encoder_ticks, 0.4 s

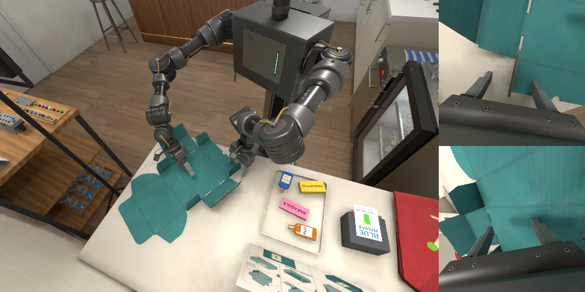R joints 79 12 -102 66 -41 17 -30, 607 22 41, 1 61 -79, -1 -79 -61, 79. L joints 92 16 -123 127 -68 -36 18, 432 159 32, 34 0 -94, -2 -100 0, 80. Torso joints 753. Base. Camera 754 509 852, -34 -49 -80, -75 65 -8
2951,2182,884,2804,1585,2236,1704,79,3094,2235,650,3493,1269,1635,2248,80,753,0,0,2048

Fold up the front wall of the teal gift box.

2941,2180,882,2792,1592,2242,1696,80,3093,2237,651,3491,1271,1635,2243,41,752,0,0,2048
